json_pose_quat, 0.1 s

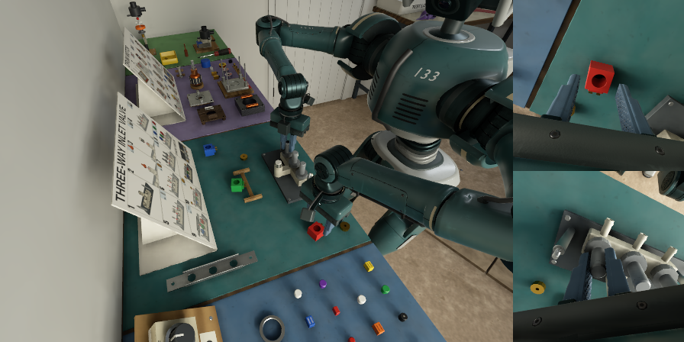R 335 -137 71, 0 0 -100, -59 81 0, 17. L 379 146 53, 0 0 -100, 32 -95 0, 45. Base. Camera 636 442 617, -22 -67 -71, -94 34 -3
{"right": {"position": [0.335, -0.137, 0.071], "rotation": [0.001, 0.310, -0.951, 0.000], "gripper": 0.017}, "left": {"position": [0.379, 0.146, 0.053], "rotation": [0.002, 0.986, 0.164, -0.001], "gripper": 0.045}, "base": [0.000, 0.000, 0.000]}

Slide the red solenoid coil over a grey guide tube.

{"right": {"rotation": [0.001, 0.175, -0.985, 0.000], "gripper": 0.010}, "left": {"position": [0.378, 0.146, 0.053]}}
